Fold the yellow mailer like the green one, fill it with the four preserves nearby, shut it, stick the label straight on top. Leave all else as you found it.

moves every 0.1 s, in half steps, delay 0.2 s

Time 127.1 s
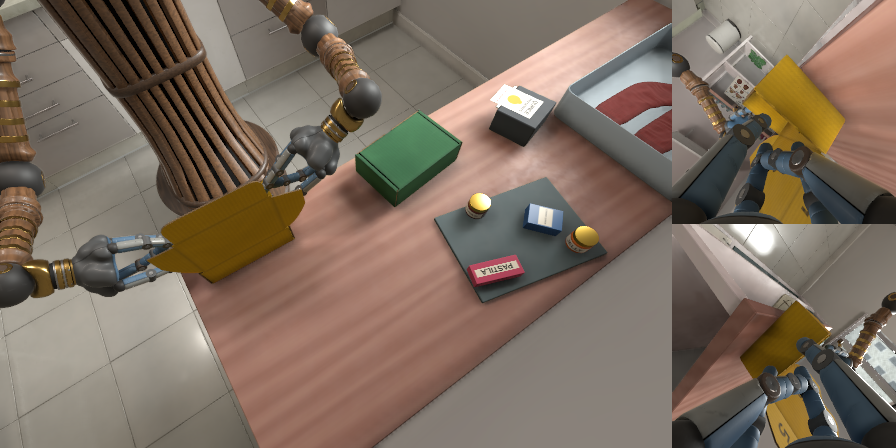C562 R386682330575551542545414525000t500528659i532505690m499535689r468504690e276675383 L454675368426552457545585526000t500473659i532494689m499461691r468497690e473664494

R506500506 L496532500
R516502512 L480516490
R520502514m500496499 L474506489
R516502512 L478502491
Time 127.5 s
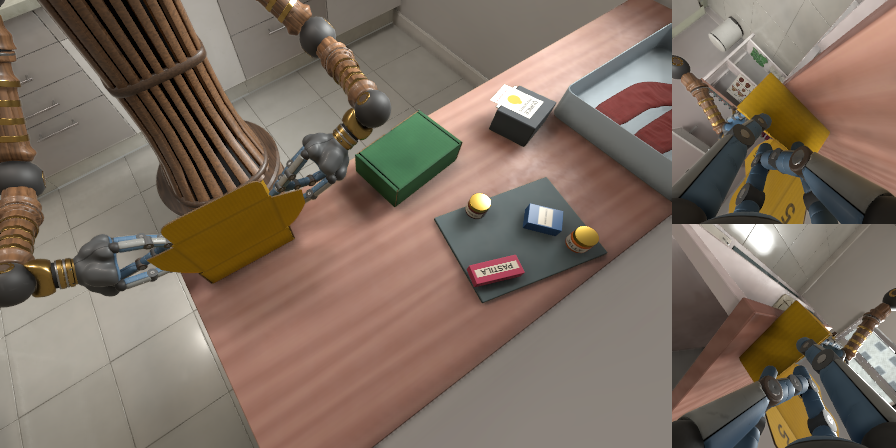C562 R388682331575551542545414525000t500528659i532505690m499533689r468504690e276675383 L454682368425550457543586526000t500473659i532494689m499460692r468497690e471666495

R510500508 L486500494
hold
Lr500497500
Ri501503500 Lr501497500
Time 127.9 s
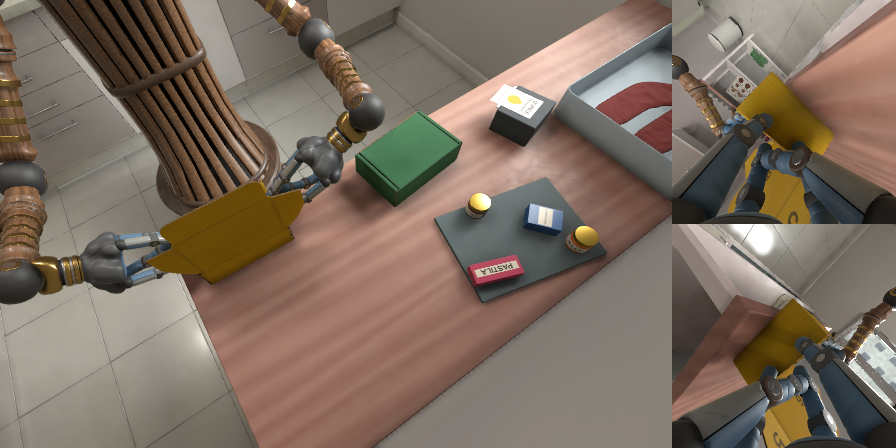C562 R390682332575551542545414525000t500528659i531503689m499533688r468504690e277675383 L452682367425551457544586526000t500473659i531496689m499460692r468499690e470666494

Ri501504500 Li501497501
R506498508 L490498496r501496499
R506484506t500499500i501505500m500497499e500482500 L490484496r500496500e502480494
R506466506e500464498 L490466498500500500500i506496501r500496499e500462494
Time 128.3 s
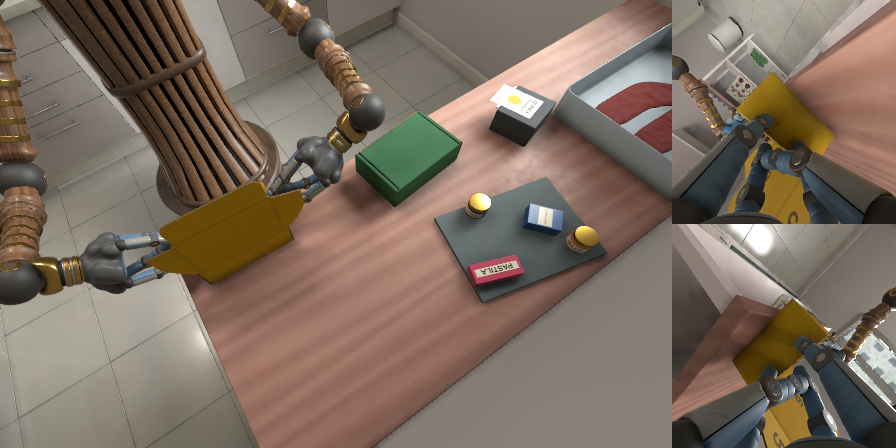C562 R390682332574551543545414525000t500528659i531502689m499533688r468503690e277675383 L452682367425551457544586526000t500473659i530497690m499460692r468498690e471666494

R506452508i501508500e504456498 L490452500i503495500m500501500r500495500e500456494
R506448508m500498500e506458498 L490448500e500456492
R506452506i501509500e506458498 L490452500i504495500r500494500e500456492
R506460506i501509500r499502500e506460500 L490460498i506495501e498458492
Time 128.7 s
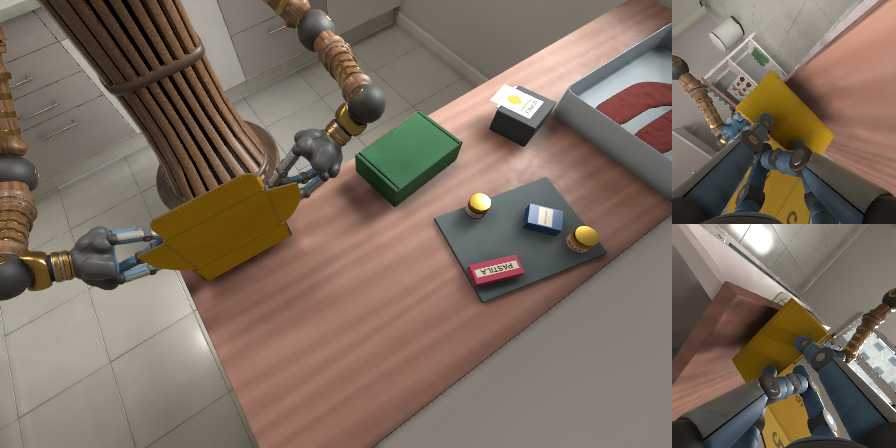C562 R390674332574552542545414525000t500527659i532502690m499532688r468502690e277668383 L452674367425551457544586526000t500473659i529497690m499460692r468498690e471660494

R506472506t500501500i501509500m500496499e506464502 L490474498i507495501e494462492
Ri501510500 L490490498i508494501m500502500r503494499
Ri501510499m500499500r498502500 Li508494500
Ri502510500r498502500 Li509494500
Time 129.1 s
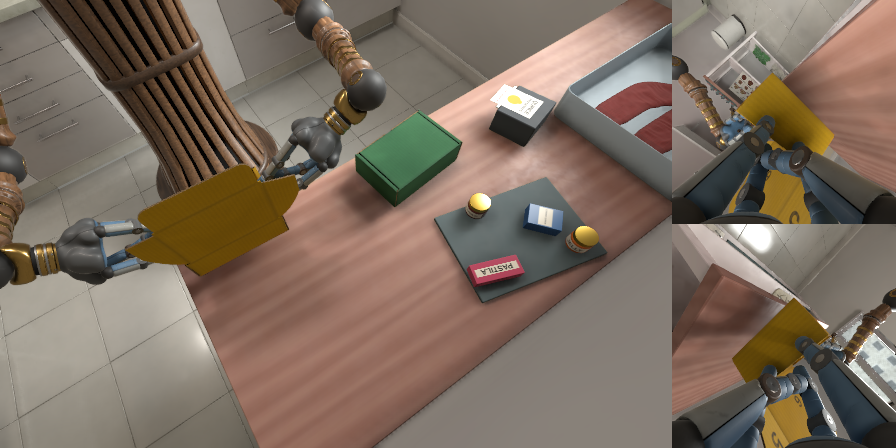C562 R390667332574552542545414526000t500528660i532503690m499533689r469503689e277658383 L452666367426551457544586526000t500473659i527496689m499460692r467497690e471650494

Ri503510500 Li510494500r503495499
Rt500499500i501510499m500499500r499502500 Li511494500
Ri501509499 Lt500499499i512494500m500502500
Rt500500499i500508499m500499500r498503500 Li508494499
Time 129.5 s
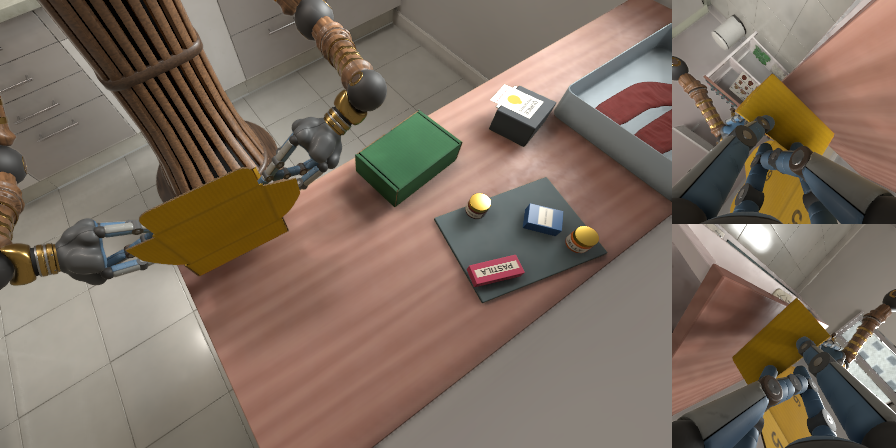C562 R390667332574552542545414526000t500528660i532506690m499534689r469503689e277659383 L452667367425551458544586526000t500473659i529496688m499460692r469495689e471650494

Rt500501500i504508500 Lt500498499i508494500
Rr500502500 Lr499496500
Ri507507500r501502500 L490498500t500499499i507496502
Ri507507500r502501500 Li506496503r498496500
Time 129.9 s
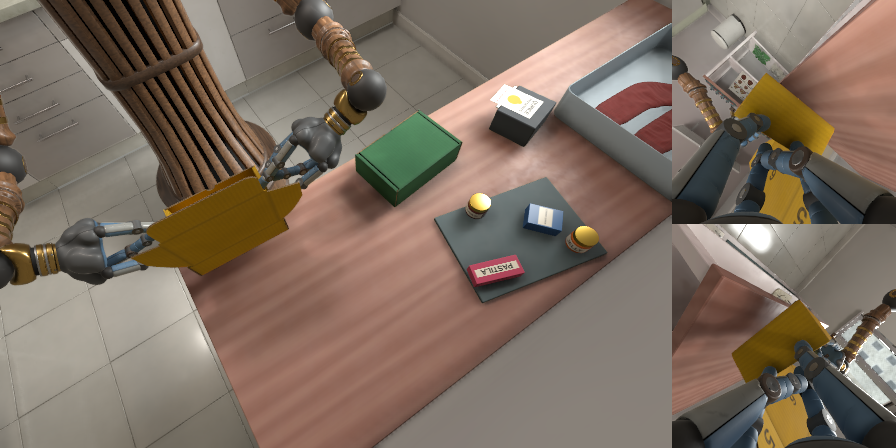C562 R390667332574552543545414526000t500528660i528506689m499535690r467504689e277659383 L452667367426551457544586526000t500473659i533493686m499460692r470497689e471650494

Ri508507500r501501500 Li506497503r497496500
Ri509507499 Li505497503r496496501 B502501499
Rt500501499i510507500m500498500 Lr497496501 B503503499
Ri511508499r500499500 Li505496502r496496501 B504504499
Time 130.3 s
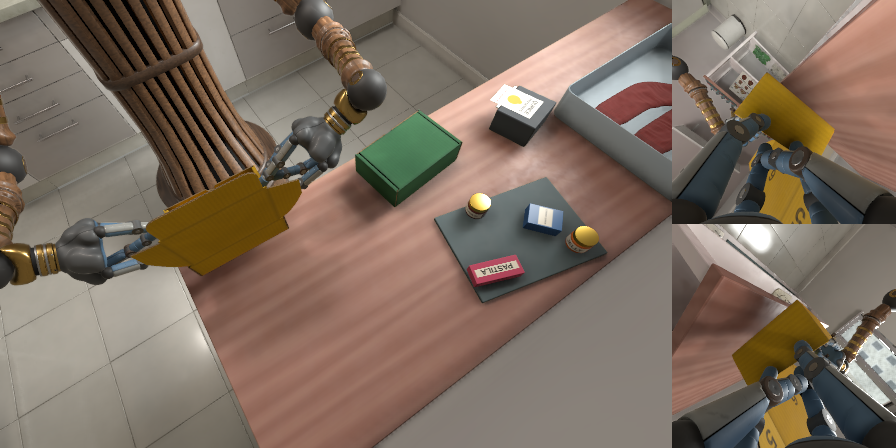C562 R390667332574552542545414526000t500528660i529505690m499535690r468505689e277659383 L452666367425551457544586526000t500474659i532495688m499460692r470496689e471650494

Ri509508499 B505504499
Ri514508501m500498500 Lt500500499i504495501m500501499 B506505498
Ri507508501r498500501 Lr497496501 B506505498
Li504494501m500502499 B506506498
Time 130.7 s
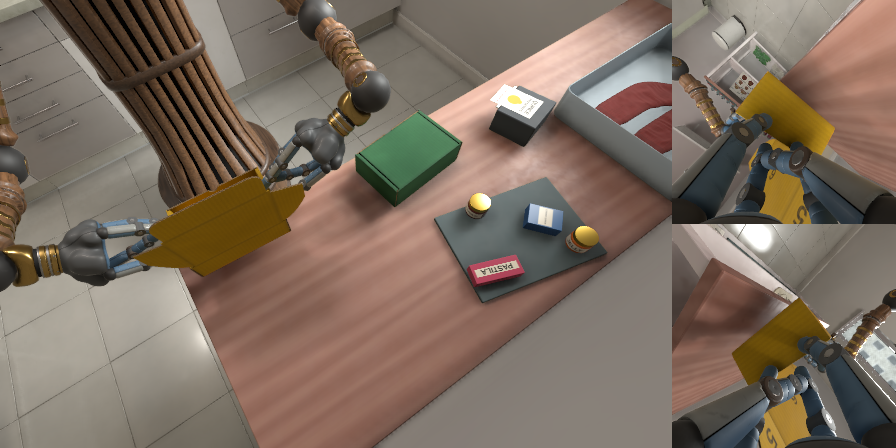C562 R392667331575552542545414525000t500528660i536505688m499536690r470503689e279659382 L455667365425551458544586526000t500474659i532496689m499460692r468496689e474650492

Ri502507501m500496499r496501501 Li504493501m500503499r498498500 B507506498
Ri501507501 Lt500499499r497498500 B508506498
Ri501507501m500496499r496502501 Li506493502m500501499 B508506498
Ri500507500r496502501 Lt500500499i507492502m500500499r499499500 B507507498
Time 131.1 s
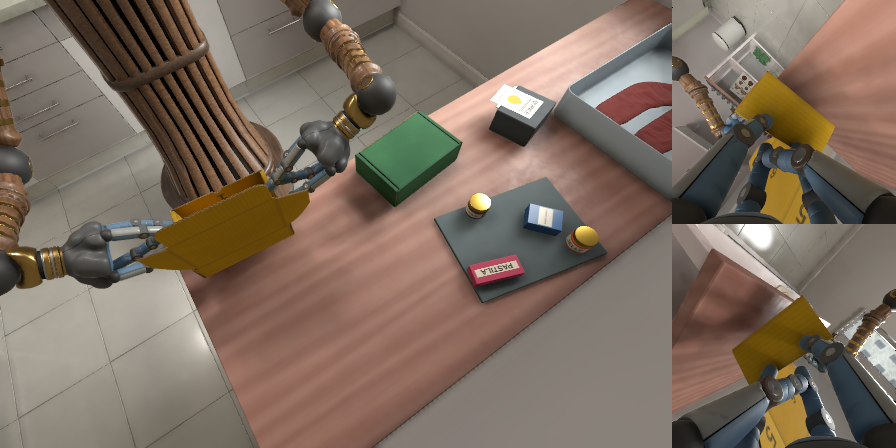C562 R394667330575552542545414525000t500528660i537506689m499536690r470502689e281659382 L457667364425551459544586526000t500475660i530496689m499462691r467495690e477650491

Li508491501m500500499r501500500 B507507498
Ri501507500r501500499 Lt500500499i503490500m500500499r503502500 B507506498
Ri501507501r502500499 Li504490500m500499499r502503500 B507506498
Lt500500499i506490501m500499499r502502500 B506505498
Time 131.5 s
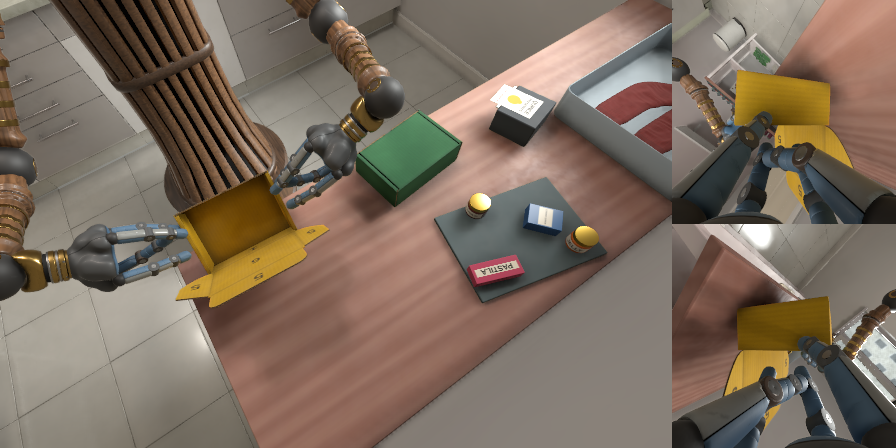C562 R398667328575552541545414525000t500528660i534505689m499536690r466504690e286659381 L461666362424551460545586525000t500476660i534497690m499463691r466494690e482650488

Ri504508501m500498500 Li504489500m500499498 B506505498
Ri501508500 B505504499
Ri501508500 Li498489499m500497499 B504503499
Rm500496499 Lt500499500i497489498m500498499 B503502499
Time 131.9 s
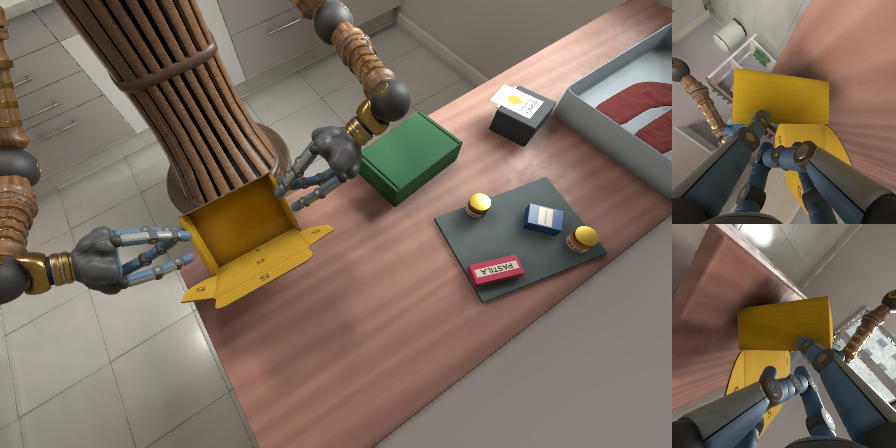C562 R400667326575552541545414525000t500528660i534506690m499537691r468504689e288659380 L463667360424551460545586525000t500476659i535496691m499465690r468496690e485650486

Lt500498500i497489498 B502502499
Ri504506500 Lt500497500i501489499m500501500
Rt500500499i502506499 Lt500497500i509489501
Lt500497499i512489501m500500501 B501501500
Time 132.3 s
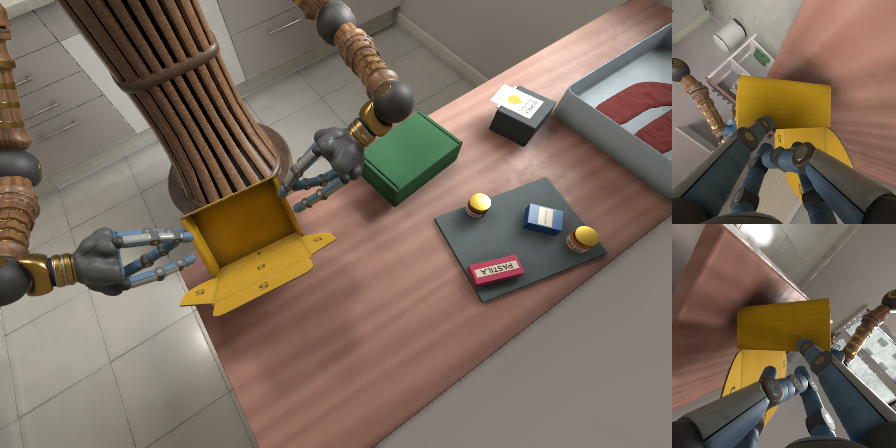C562 R401667326575552541545414524000t500528660i533506690m499536690r468504689e289659379 L464667359424551460545586525000t500475659i525495688m499463689r468496690e486650485

Li513489502m500502500 B502502499
Rt500501499i501506500 Lt500497498i513489501m500505500 B504503499
Ri504506501 Lt500498499i509490501 B505504499
Rt500502499i504505501 Lt500499500i508490501m500501500 B505505499
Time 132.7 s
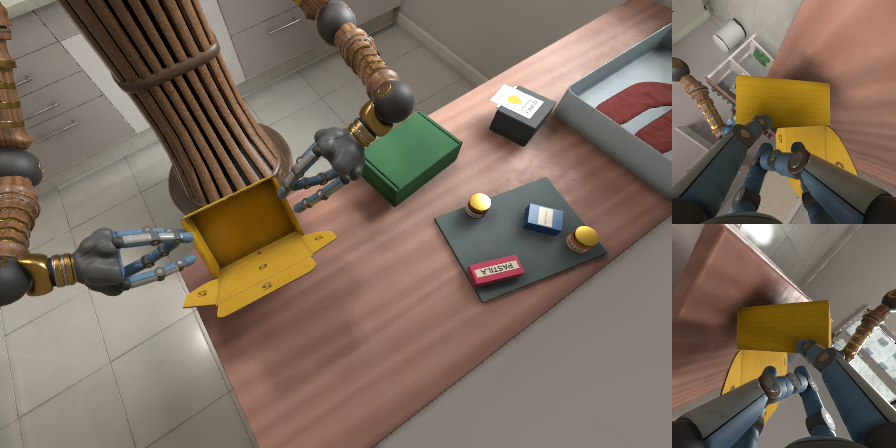C562 R401666326576551541545414524000t500527660i530506688m499535690r468504689e290659379 L465667359424551460545586525000t500472658i533495689m499463690r468496690e487650485

Li507490500m500502500 B506505498
Ri504505501 Li506490500 B507505498
Rt500501499 Li505490500m500502500 B507506498
Ri505505501 Li506490501m500504499 B507507498
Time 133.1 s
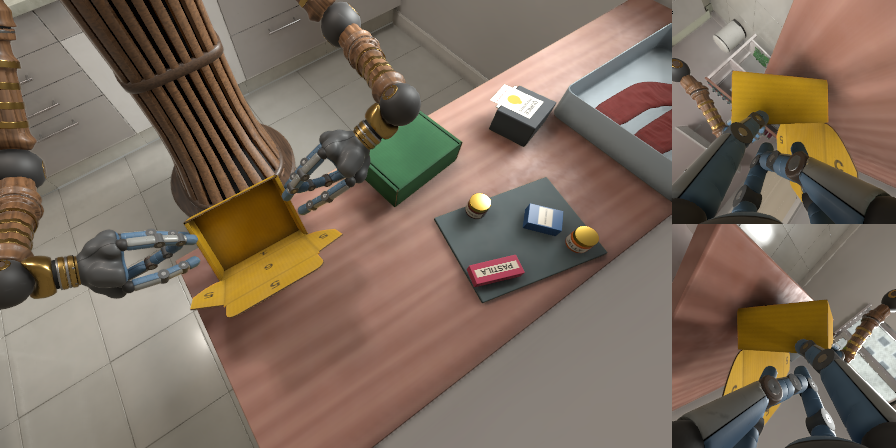C562 R404666324576551540545414524000t500528660i529506689m499536690r468504689e293658378 L468667357424551461545586524000t500472659i538495690m499462691r468496690e491650483

Ri507505501 Li502490500m500505499 B507507498
Lt500500499i501490499 B508506498
Li497490499m500503499 B508506497
Rm500498499 Li496490499m500504499 B507506497
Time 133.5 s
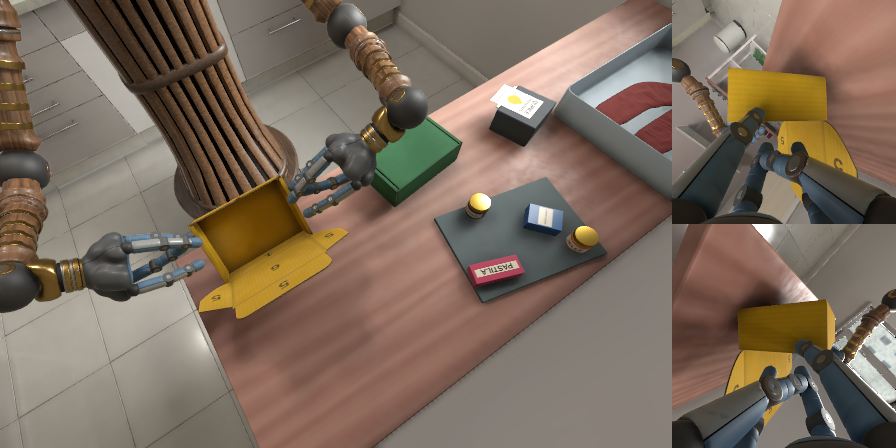C562 R407666323576551540546414524000t500527660i529506688m499536690r468504689e296659377 L471667355423551462545586524000t500472659i543494691m499463691r468496690e495650481

Lt500499500 B507506498
Ri506504502 Lt500499500i489491497m500501500 B506506499
Rm500501500 Li488492497 B506505498
Ri508506502m500498500 Li489492497 B505504498
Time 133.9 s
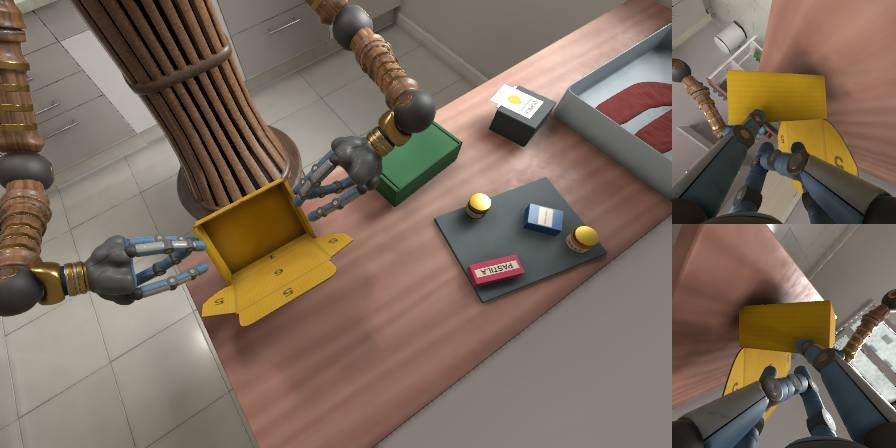C562 R409667321576551539546414523000t500528660i530505689m499535690r468504689e299658377 L474666353423551462546586523000t500472659i539493691m499464690r468496690e499649478

Ri504507500m500497500 Li496492498 B504504499
Rt500501499i500507499 Li499493499m500503499 B503503499
Rt500502499i500508499m500498500 Li506493501
Rm500497500 Li509493502 B501501500
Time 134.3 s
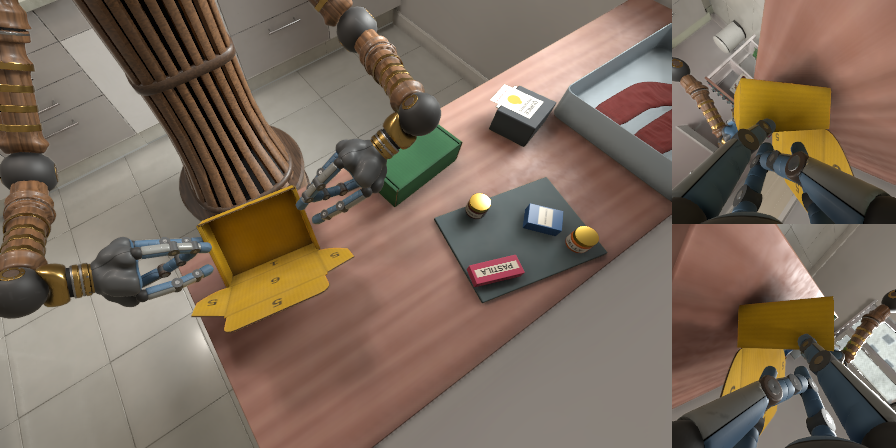C562 R411667320576552539546414523000t500528660i536504691m499536690r468504689e301659376 L476667351423551462545586524000t500472659i521493686m499463690r468496690e501650477

Rt500501500m500497499 Li512493502m500501500 B503503499
Rt500501499i500508500m500495499 Li513493503 B510508497
Ri499508499 Li511494502 B516513495
Ri498508499m500497499 Li510494502 B516514496
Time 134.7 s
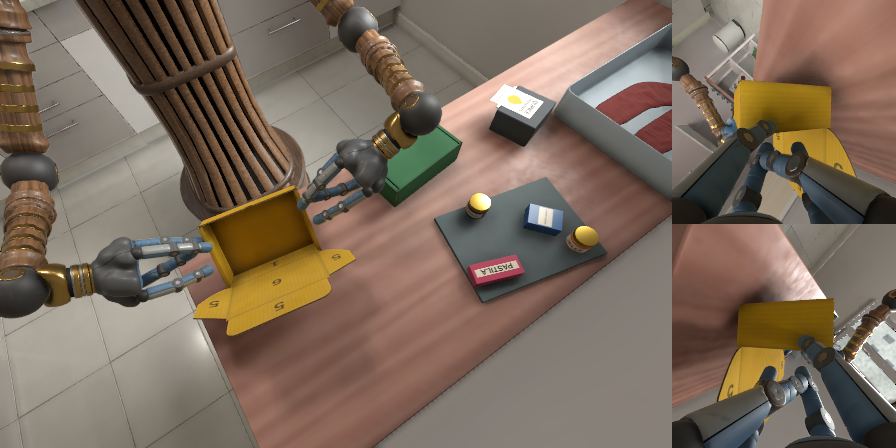C562 R412667320577551539546414523000t500528660i536504690m499537691r468504689e302659376 L476666351423551462546586523000t500472659i522494686m499463690r468496690e501650477

Ri499507499m500496499 Lt500499499i512493502m500503500 B509508498
Rt500500499i497506499 Li511494503
Rm500499500 Li511494503m500504499
Ri498507499 Li510494502m500505499 B500500499
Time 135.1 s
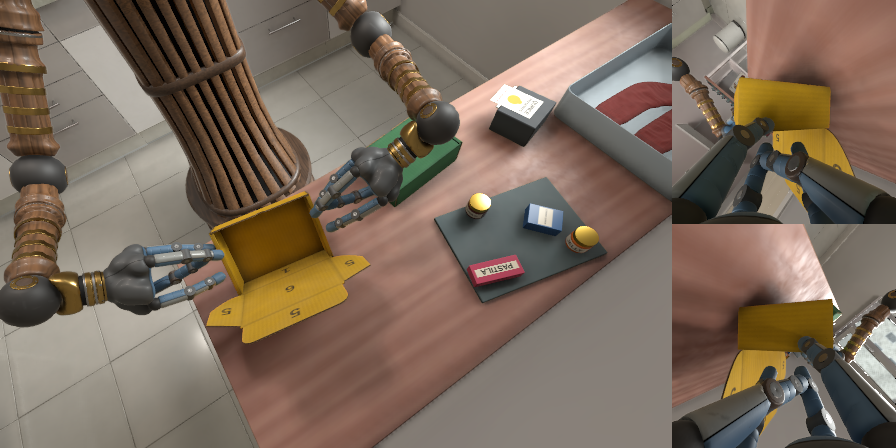C562 R418667316576552538547415523000t500528660i534505690m499536690r468504689e308659374 L483667347422551463545586523000t500472659i527494688m499462691r468496690e509650473

Rt500503497i500508499m500498499 Li511493502
Rt500502499i502508500 Li511493502m500504499 B502502499
Li508493502 B503503500
Rt500503498m500494499 Li505494501 B504503500
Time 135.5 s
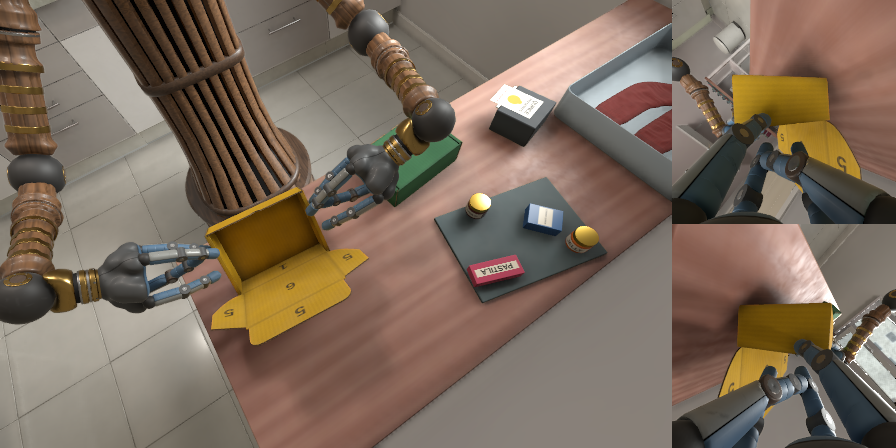C562 R417667316577552538546414523000t500528659i527504688m499536690r468504689e308659374 L482666347422551463546586523000t500472659i537494690m499463691r468496690e509650472

Rt500500499i508509501m500493499 B504503499
Rt500501499i510509502m500494499 Lt500500499i501494500m500503499 B504504498
Rt500500499i511509502m500499500 Li498493499m500502499 B504504499
Rt500500499m500499500 Li497493499m500502500 B504504499
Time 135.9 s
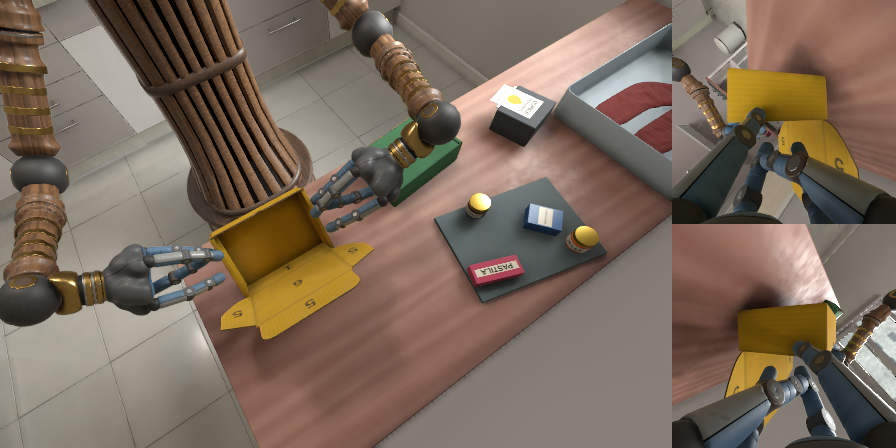C562 R419667315577552537547414523000t500528660i525504688m499535690r468504689e309659374 L483667346422551464546586523000t500472659i543495692m499464690r468496690e510650471

Ri511509502 Li496493499m500501500 B505504499
Rt500501499i511509502m500498499 Lt500499500i496494499 B506504498
Ri511509502 Li496494498m500503499 B506505498
B506505498
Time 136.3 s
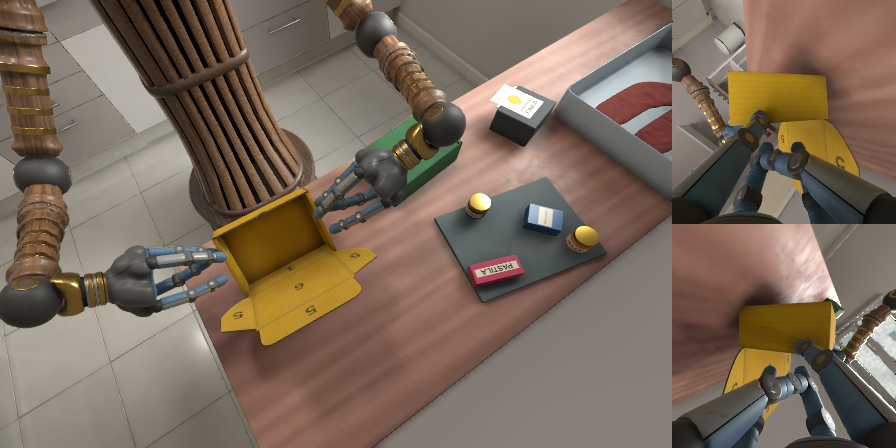C562 R420667314577552537547414522000t500527660i530505689m499536690r468504689e311659373 L485666345422551464546586522000t500472659i538495691m499464690r468496690e513650470

Rm500501500 Li500494499m500502500 B506506498
Rm500497500 Li504493500 B507506498
Rt500502499i501508499 Li507493500 B507506498
Ri499508499 Li510493500m500504499 B507506498
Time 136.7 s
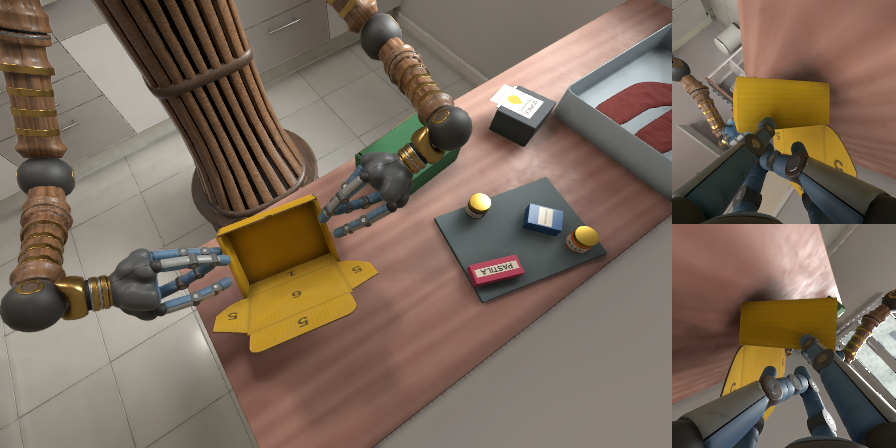C562 R423667313577552537547414522000t500528659i539506691m499536690r468504689e315659372 L488666342422551464546586522000t500472659i523495688m499463691r468496690e517650467

Rt500503498i497507499m500498500 Li512494501m500505499 B507506498
Rt500501499m500497500 Li513494500 B507506498
Rt500501499i496506499 Li514494500m500503499 B508507498
Ri496505499m500495499 Li514494501m500504499 B508507498
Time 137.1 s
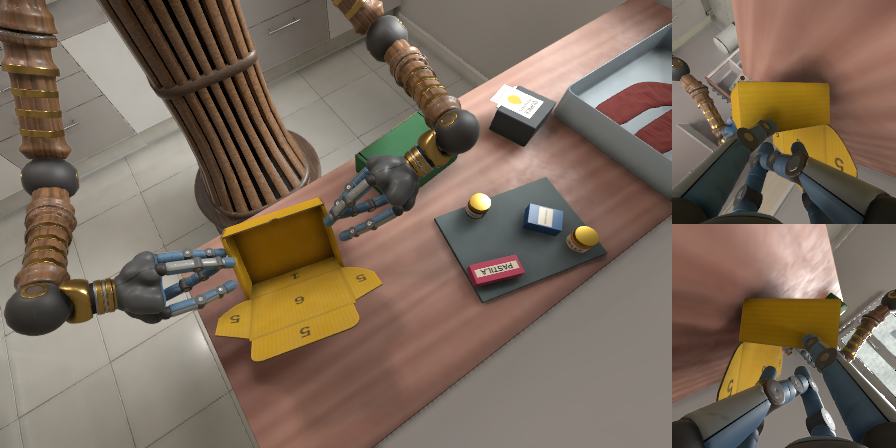C562 R426667311578551537547414522000t500529660i540507691m499538691r468504689e318658371 L491666340422551464546586522000t500472659i523494686m499463690r468496690e521650465

Rt500501499i496505499m500497499 Li516494503m500503499 B508507497
Ri495504498m500495498 Lm500501500 B508507497
Rt500500499i495503498 B508507498
Ri494503498m500498499 Li512495504 B508507498
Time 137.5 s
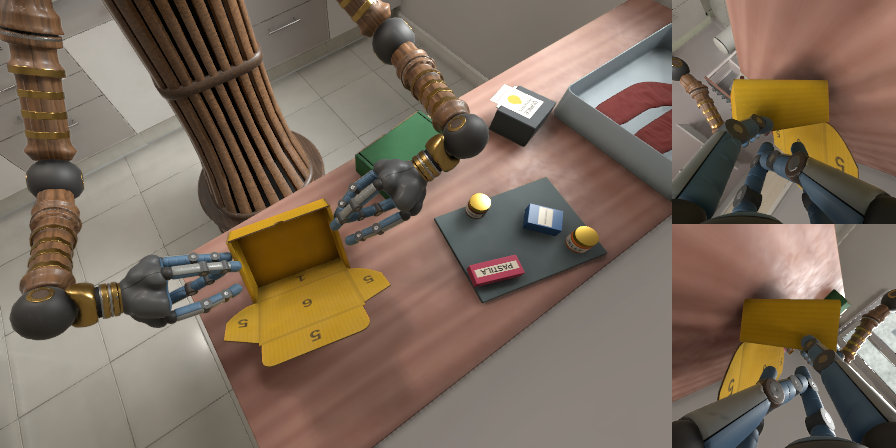C562 R429667309578551536547414521000t500528660i537507691m499537690r468504689e321658369 L495666338421551465546586522000t500472659i530494685m499464690r468496690e525650462

Ri495503498 Li511495504 B508507498
Rt500501499i495504498m500502501 Li508495504m500503499 B508507497
Ri500505500 B508507497
Rt500502499i505506502m500500501 Li500495501 B508507498
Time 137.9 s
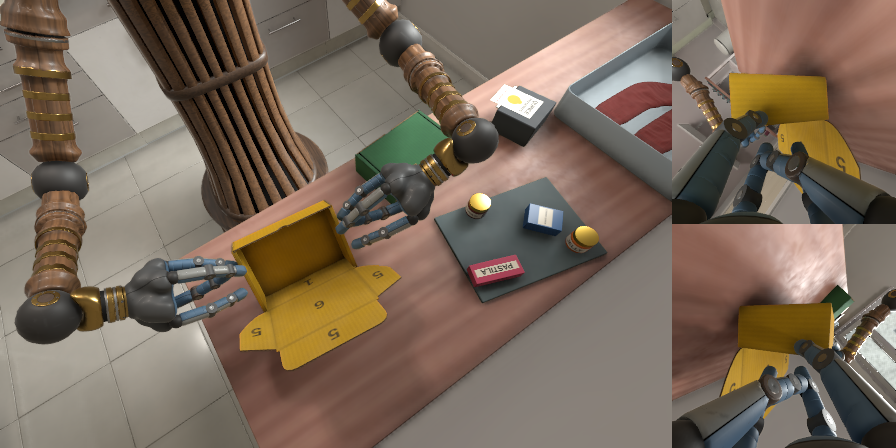C562 R432667307578552535547414521000t500528659i524504687m499536690r468504689e325659368 L498667335421551466546586521000t500472659i542494690m499463690r468496690e529650459

Ri509507503m500497500 Li497495500 B508506498
Rt500503498i511507503m500494499 Li495495499 B508506498
Rt500501499m500493498 Li491496498 B508507498
Rt500501499 B507507498
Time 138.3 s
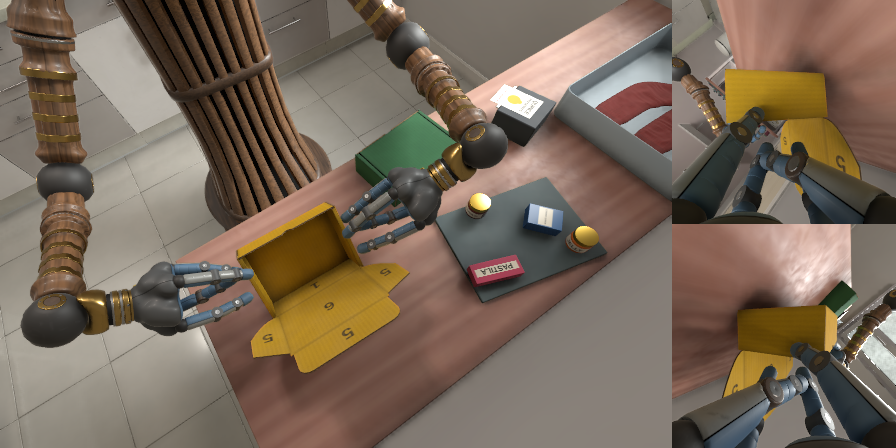C562 R435667305579552534547414521000t500528660i522504687m499539691r468504689e328659367 L501666333421551467547586521000t500472659i545494692m499464690r468496690e532650457

Rt500502499i511507502 Lt500499499i494496499m500502500 B507506498
Rt500501499i512507503m500497500 Li495496499 B507506498
Ri512507503m500498500 Li495495499 B507506498
Rt500501498i511507502 Li494495498 B506505498
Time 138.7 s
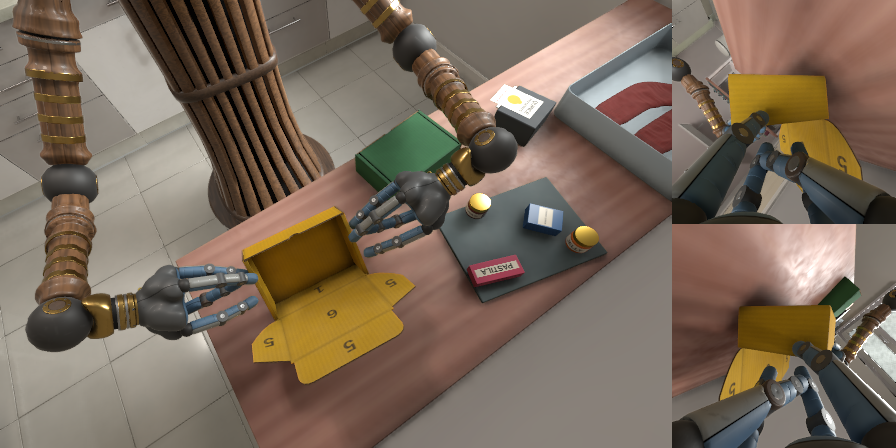C562 R438667303579552534547414520000t500529659i527505688m499537690r468504689e332659366 L504666330420551467547586521000t500471659i536495691m499463690r468496690e537650454

Rt500500499i511507502 Li496494499m500504499 B506505498
Rm500495498 B506505498
Ri506507501 Li503493501 B505505498
Rt500497503i501507499m500497499 Li504492501m500502500 B505504498
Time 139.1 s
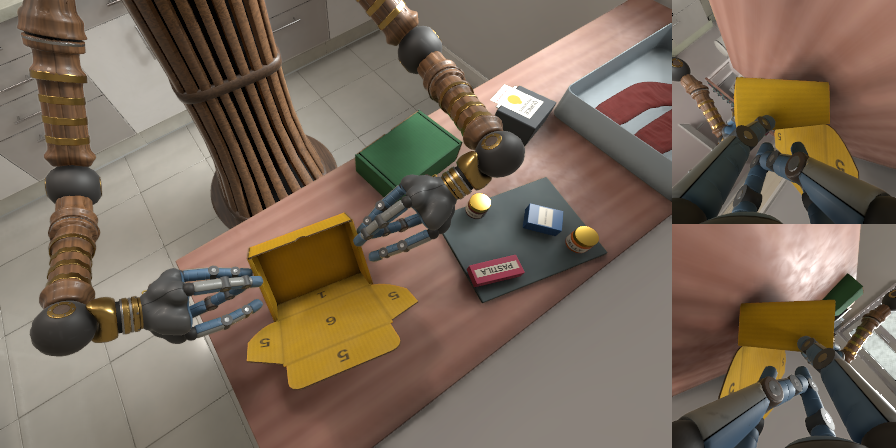C562 R440667301579552534547414520000t500528660i537505691m499537691r468504689e334659365 L506667328421551467547586520000t500471659i526497688m499464690r468496690e540650452

Ri497507499m500501500 Li504491500m500502500 B505504499
Ri496507498m500498500 B504504499
Rt500500499i497507499 Li507491501m500505499 B504503499
Rt500504496i496505499m500497500 Li511491502 B503503499
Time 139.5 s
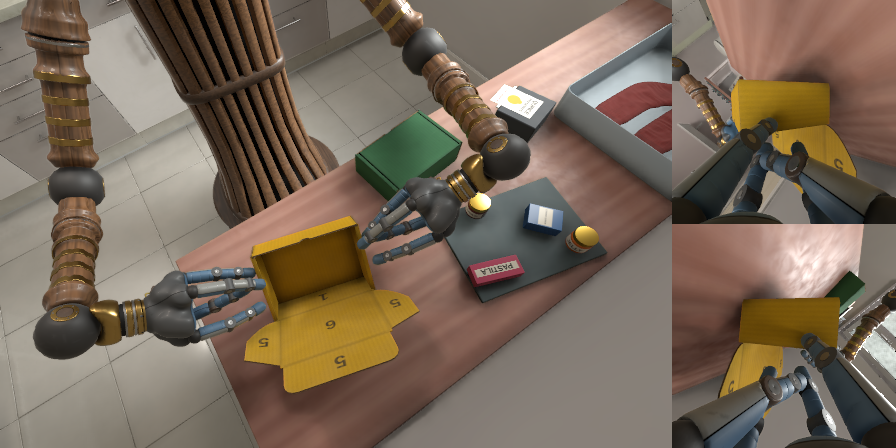C562 R442667300579551534547414520000t500525662i540507691m499536690r468504689e336659364 L508667327421551467547586520000t500472659i521496686m499463691r468496690e543650450

Rt500507494i497505499 Li514491503 B503503499
Rt500505497i495505499 Li516491504 B503502499
Ri493504498 Lt500500499i519491504m500504499
Rt500502498i493504498m500496499 Li518491504 B501501500
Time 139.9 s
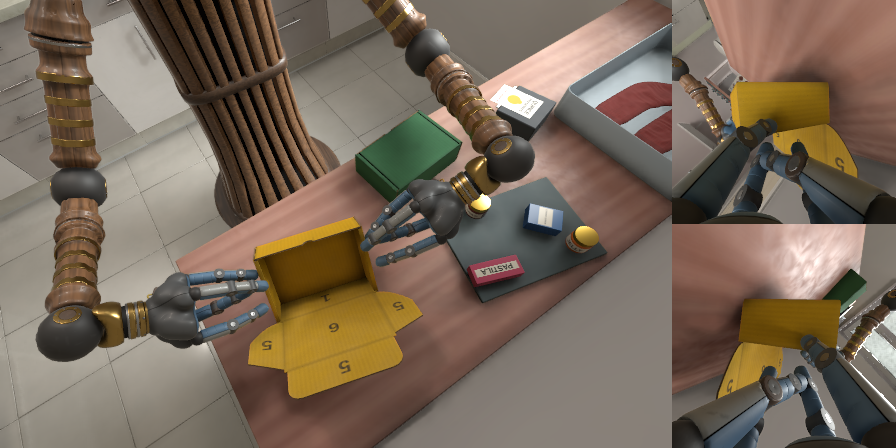C562 R443667299579551533547414520000t500528660i538507691m499536690r468504689e338659363 L510666326420551468547586520000t500472659i524495687m499463690r468496690e544650449

Rt500501498i494505498 Lt500500499i515491502 B501501500
Ri498506499 Li511491501m500502499
Rt500501499i500506500m500497499 B501501500
Rt500505496i505507501 Li506491500m500501500 B502502499
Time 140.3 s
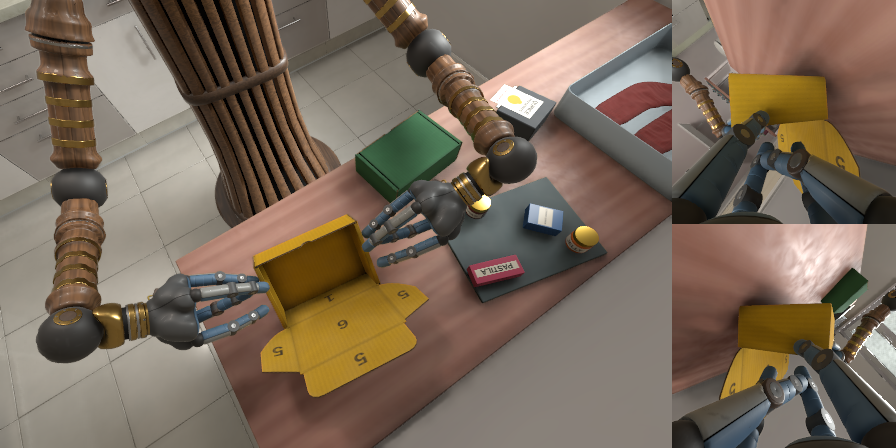C562 R444667299579552533548414520000t500527661i525504687m499535690r468504689e338659363 L510667325420551468547586520000t500473659i539495691m499465690r468496690e545650449

Ri508507502m500498500 Lt500499500i500491500m500501500 B503503498
Rt500500499i510507503m500499500 Li497492499 B505504498
Rt500501499i512507503m500499500 Li493492499 B506505499
Rt500501499i511507502m500497499 Lt500499499 B506505499
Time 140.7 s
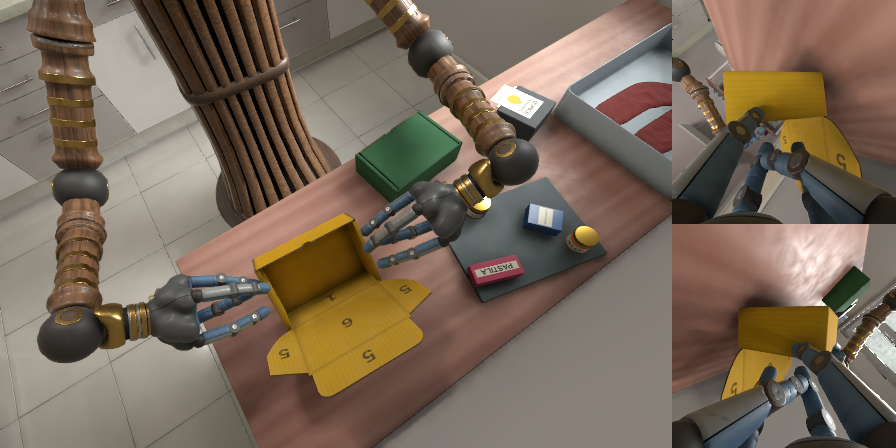C562 R444667298579552532548414519000t500529660i523504687m499537690r468504689e339659363 L511667325420551469547586520000t500472659i545494692m499464690r468496690e546650448

Rt500498501 Lt500499500i493492498 B505505498
Rt500500499i512507502 Li492493498 B504503499
Ri514507503 Lt500499499i492494498
Rt500502499 Lt500499499i496494498m500502500
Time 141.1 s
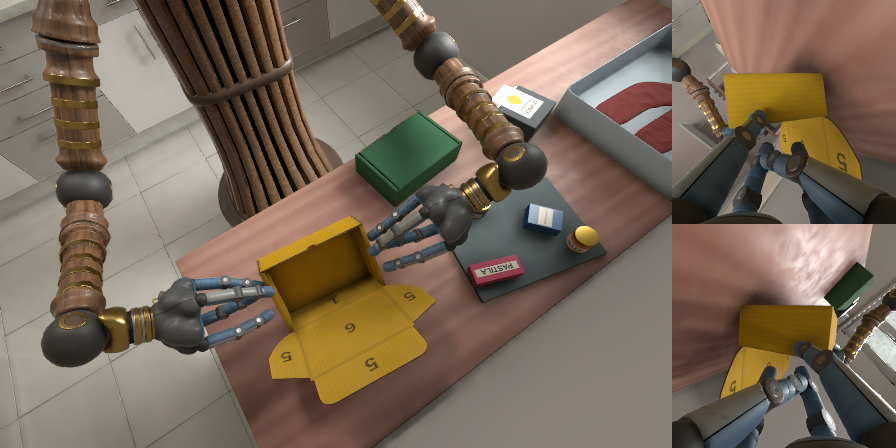C562 R447667296579552532548414519000t500527661i527505688m499535690r468504689e342659362 L514667323420551469547586519000t500472660i536494691m499464690r468496690e549650445

Rt500502499i511507502m500498500 Li500493499m500502500
Lt500502502i502492500
Rt500501499 Lt500501501i506492501m500504499
Ri504507501 Lt500499499i507492501m500505499
